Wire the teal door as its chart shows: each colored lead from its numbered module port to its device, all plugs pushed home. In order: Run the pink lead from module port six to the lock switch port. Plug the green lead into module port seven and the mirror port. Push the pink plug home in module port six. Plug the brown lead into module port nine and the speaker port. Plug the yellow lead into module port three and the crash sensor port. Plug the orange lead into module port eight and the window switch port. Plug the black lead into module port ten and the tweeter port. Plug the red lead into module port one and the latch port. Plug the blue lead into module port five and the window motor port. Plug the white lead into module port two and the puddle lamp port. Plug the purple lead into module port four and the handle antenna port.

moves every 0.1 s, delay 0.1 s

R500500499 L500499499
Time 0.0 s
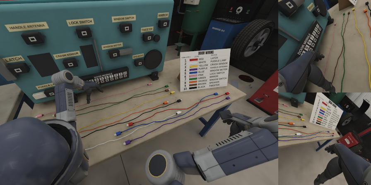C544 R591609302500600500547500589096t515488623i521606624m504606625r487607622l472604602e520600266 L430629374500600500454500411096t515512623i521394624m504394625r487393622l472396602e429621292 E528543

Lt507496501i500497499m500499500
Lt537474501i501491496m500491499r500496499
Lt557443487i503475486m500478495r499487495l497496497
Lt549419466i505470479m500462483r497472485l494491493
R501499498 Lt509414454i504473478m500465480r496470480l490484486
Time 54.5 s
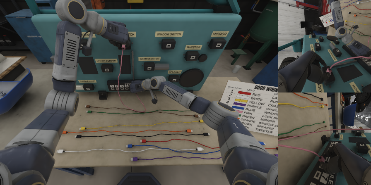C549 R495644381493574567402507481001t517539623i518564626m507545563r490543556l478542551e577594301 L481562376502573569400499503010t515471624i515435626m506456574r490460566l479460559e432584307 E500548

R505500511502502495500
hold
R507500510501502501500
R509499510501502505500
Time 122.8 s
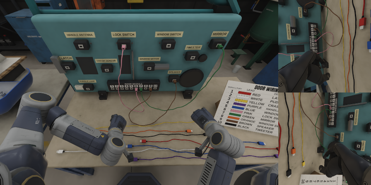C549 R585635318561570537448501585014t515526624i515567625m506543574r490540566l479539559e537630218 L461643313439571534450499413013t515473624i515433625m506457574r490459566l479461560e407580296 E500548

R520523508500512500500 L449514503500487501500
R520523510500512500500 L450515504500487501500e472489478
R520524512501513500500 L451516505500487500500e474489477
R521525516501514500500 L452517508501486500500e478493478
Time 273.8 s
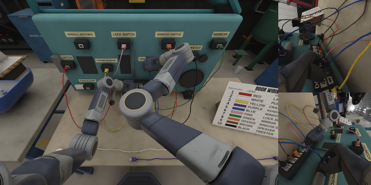C549 R517600380499574567400504495003t516535624i516561625m507545563r490543556l478542551e501568289 L487644381503575566400500505002t517465624i517439625m507455563r490457556l479458551e446622279 E500548

hold
hold
hold
R501499499 L501499499
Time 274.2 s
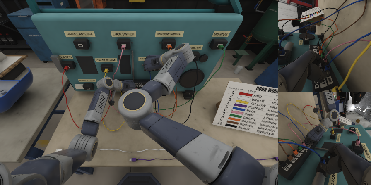C549 R517600379499574568400504495003t516535624i516561625m507545563r490543556l478542551e500568288 L487644381503575566400500505002t516464624i517439625m507455563r490457556l479458551e446622278 E500548

R501499500t499522491i504476490 L501499500t500479492i503522491
R501499501t499508498i501491498 L500499500t500493498i501508498
R500499502t500499500i499501500 L500499500t500501500i498499500
Rt500498500i499502500 Lt499502500i497498500
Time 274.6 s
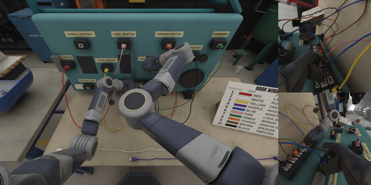C549 R517600380499574567400504495005t516534625i516562626m507545563r490543556l478542551e500568289 L487644381503575566400500505004t517466624i519438625m507455563r490457556l479458551e446622279 E500548

Rt500497500i500503500 Li499499500
R501499499t499496500i500504500 L501498499
R501497495 L501497496
R500493488t499497500i499500500m500499505r500499502l500499501 L500493489i499500499
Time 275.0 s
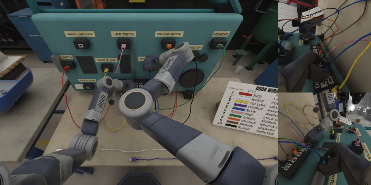C549 R517600380500574568400504495011t516530625i516566626m507545563r490543556l478542551e500567288 L487643381503575566400500505007t516468624i518437625m507455563r490457556l479458551e446622278 E500548

R500490480m500499506r500498506l501498505 L500490480t500499499
R500488468m499500506r500498504l500498504e487495486 L500488469t500500499m500500501r500500501
R501488459m499500503r500497504l501499506e483496480 L500488459t499503500i499501500m500501505r500500503l500502504e503515472
R500490452m500500502r500498504e483499477 L500489451i499500501m500502507r500502506l500501503
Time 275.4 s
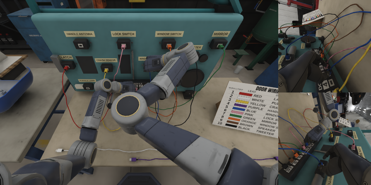C549 R517595368500573568400504495012t515528625i515565626m506544569r490540561l478540556e494566282 L486639368503575566400500505006t516468623i517437625m507456564r490457558l479459552e446627270 E500548

R500491449m500500502l501500504e483502474 L501491448i499500501m499501507r500501503l501502504
R501491448499501500500m500501503e483502472 L500491447500498500500m500502504r500503504l501502503
R502492452499502500500m500500502r500501502 L500491450500497500500i499500500m500500502r500502504l501502503
R501496469499502500500m500500502e495518486 L500495469m500500502l500500502
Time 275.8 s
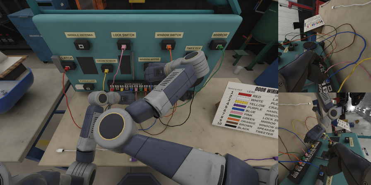C549 R517592347500573568400504497012t515528625i515565626m506544572r490540565l479539560e487568270 L486636347502574567400500503008t516470624i516436626m507458571r490460563l479462557e447633252 E500548

Rm500500502e505532500 L501499490
Re512538507 L501501500m500499502r500499501l500500501
R502501502500500500500e516538508 Ll500500501
R501500499e518536508 Lm500499502l500500501
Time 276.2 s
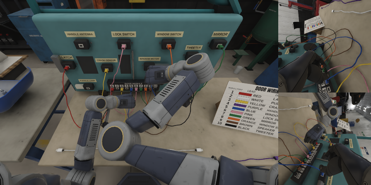C549 R517591344502574568400504498011t515528625i515565626m507544574r490540566l479540560e491583271 L486635344501575566400500502008t516470624i515436626m507457573r490460565l479461559e447634250 E500548

Re520534508 Lr500500501
Re522532508
Re523529508
Re524527508
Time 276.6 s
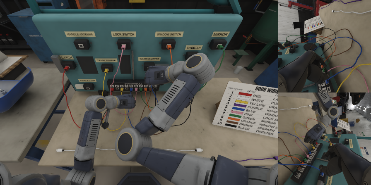C549 R517591344502574568400504498011t515528625i515565626m507544574r490540566l479540560e500597274 L486635344501575566400500502008t516470624i515436626m507456575r490460566l479461559e447634250 E500548

R501499495500501500500t500498500i500502500e518521503 L501499495500499500500t499504501i500496500
R501497477500506500500e497509486 L500496477500493501500
R501495461501512501500e484504470 L499493461500488501500i500497500
R501495457501516501500e486509464 L497493457501484500500t500501500
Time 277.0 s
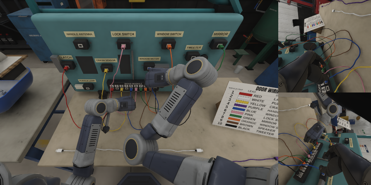C549 R517590335507573568400503507014t515526625i515567626m506544574r490540566l479540560e501602268 L486633335495575566400499493014t515473625i515433626m507456575r490460566l479461559e448635241 E500548

R503498463501518500500e494514464 L495495463501482500500
R506502472500519499500e500517465 L493497471501481501500
R508505478500519500500 L490499477500481501500
R509508481500519500500 L487500480500481501500
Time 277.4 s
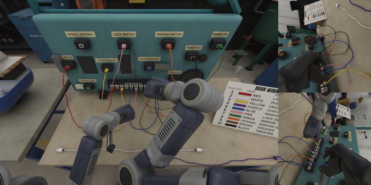C549 R520591323526573564406503534014t515526625i515567626m506544574r490540566l479540560e500610253 L482632322476574563406499466014t515474625i515433625m507456575r490460566l479461559e447634224 E500548

R511510482501519500500 L483501482501481501500
R515513484501518500500 L478502484501481501500
R518517487500518500500 L475504487501481501500
R521522489500519499500 L470506489501481501500
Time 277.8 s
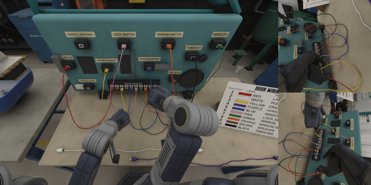C549 R527597316542572555419503559014t515526625i515567626m506544574r490540566l479540560e510621241 L472633315459573554420499440014t515474625i515433625m507456575r490460566l479461559e446631212 E500548

R525525490501519499500 L465508490501481501500
R528528490501519500500 L460509490501481501500
R529531490501518500500 L458510491501482501500
R527528492501515500500 L461510492500485501500
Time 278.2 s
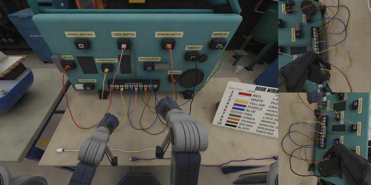C549 R539609311557571542439502579014t515526625i515567626m506544574r490540566l479540560e539633232 L454637311445572541439499420014t515474625i515433625m507456575r490460566l479461559e448626201 E500548

R525524494501513501500e591506511 L465509493500487501500
R524525495500513501500e585494511 L465509494501488501500
R529531493500514500500e578484499 L459512493501486500500
R532535490500515500500e569478488 L453514491500485500500
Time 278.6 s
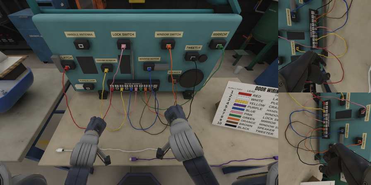C549 R550620309564571531456501590014t515526625i515567626m506544574r490540566l479540560e577631234 L437642307437572530457499410014t515474625i515433625m507456575r490460566l479461559e452622195 E500548

R534538488500516500500 L451515490500484501500
R534538489500516501500 L451515490501484501500
R534539489500516501500 L451516490501485501500
R533539488501515500500 L451517489501485501500
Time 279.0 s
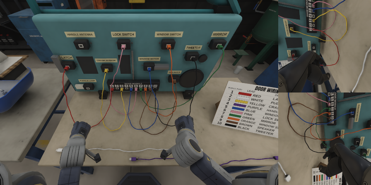C549 R566638304569571515478501598014t515526625i515567626m506544574r490540566l479540560e597621226 L416649303431571515479499402014t515474625i515433625m507456575r490460566l479461559e457622195 E500548

R532539487501514500500e519481483 L453519487501486501500
R530539486500512500500e515483484 L455520485500488500500
R527538483500509500500e513483484 L460521484500490500500
R523534482500506501500e512483485 L466521483500493501500
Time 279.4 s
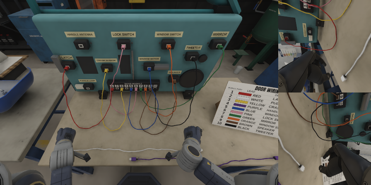C549 R579655297571571503496500600014t515526625i515567626m506544574r490540566l479540560e604613219 L396657296430571502497500400014t515474625i515433625m507456575r490460566l479461559e460623199 E500548

R517526485500504501500e509487489 L477517484
R510517489 L487512489
R504508494 L494506494501500500500
hold
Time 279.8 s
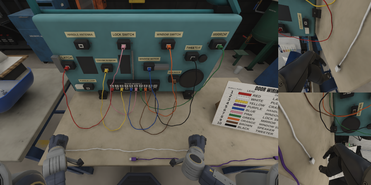C549 R585663292570571500499500600014t515526625i515567626m506544574r490540566l479540560e607608216 L389663291429571500500500400014t515474625i515433625m507456575r490460566l479461559e460623198 E500548

hold
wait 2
R499499500
R498499501 L499500501
hold
